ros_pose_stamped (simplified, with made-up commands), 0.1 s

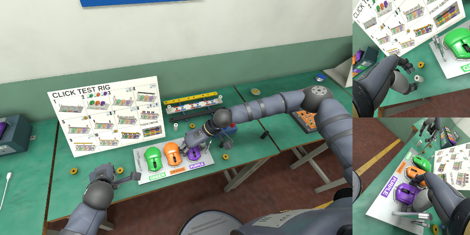R 452 77 30, 0 0 -100, 1 100 0, 66, tips 15 5 124, 24 84 125, 6 88 125, -10 42 56, -22 42 51. L 400 421 68, 0 0 -100, -98 -17 0, 32, tips 15 -23 124, 23 -70 125, 6 -70 125, -10 -40 66, -22 -39 60. Base. Camera 144 279 742, 57 -21 -79, -29 -96 5
right_pose: {position: {x: 0.4517, y: 0.0767, z: 0.0303}, orientation: {x: 0.004, y: 1.000, z: 0.001, w: 0.001}}
right_gripper: {position: 0.0663}
right_thumb: {thumb_x: 0.0152, thumb_y: 0.0048, thumb_z: 0.1245}
right_index: {index_x: 0.0238, index_y: 0.0845, index_z: 0.1253}
right_middle: {middle_x: 0.0064, middle_y: 0.0876, middle_z: 0.1254}
right_ring: {ring_x: -0.0101, ring_y: 0.0421, ring_z: 0.0562}
right_little: {little_x: -0.0218, little_y: 0.0417, little_z: 0.0512}
left_pose: {position: {x: 0.3999, y: 0.4214, z: 0.0682}, orientation: {x: 0.766, y: -0.643, z: -0.001, w: 0.002}}
left_gripper: {position: 0.0321}
left_thumb: {thumb_x: 0.0151, thumb_y: -0.0230, thumb_z: 0.1239}
left_index: {index_x: 0.0234, index_y: -0.0704, index_z: 0.1251}
left_middle: {middle_x: 0.0061, middle_y: -0.0698, middle_z: 0.1251}
left_ring: {ring_x: -0.0101, ring_y: -0.0401, ring_z: 0.0662}
left_little: {little_x: -0.0216, little_y: -0.0392, little_z: 0.0598}
base: {forward: 0.0000, left: 0.0000, turn_left: 0.000}

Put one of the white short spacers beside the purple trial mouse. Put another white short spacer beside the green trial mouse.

right_pose: {position: {x: 0.4518, y: 0.0769, z: 0.0432}, orientation: {x: 0.004, y: 1.000, z: 0.001, w: 0.001}}
right_gripper: {position: 0.0669}
right_thumb: {thumb_x: 0.0152, thumb_y: 0.0058, thumb_z: 0.1245}
right_index: {index_x: 0.0238, index_y: 0.0875, index_z: 0.1253}
right_middle: {middle_x: 0.0064, middle_y: 0.0878, middle_z: 0.1254}
right_ring: {ring_x: -0.0101, ring_y: 0.0401, ring_z: 0.0622}
right_little: {little_x: -0.0218, little_y: 0.0417, little_z: 0.0542}
left_pose: {position: {x: 0.4007, y: 0.4208, z: 0.0680}, orientation: {x: 0.749, y: -0.663, z: -0.001, w: 0.002}}
left_thumb: {thumb_x: 0.0156, thumb_y: -0.0229, thumb_z: 0.1241}
left_middle: {middle_x: 0.0061, middle_y: -0.0700, middle_z: 0.1251}
left_ring: {ring_x: -0.0104, ring_y: -0.0402, ring_z: 0.0666}
left_little: {little_x: -0.0213, little_y: -0.0392, little_z: 0.0602}
base: {forward: -0.0001, left: 0.0000, turn_left: 0.000}
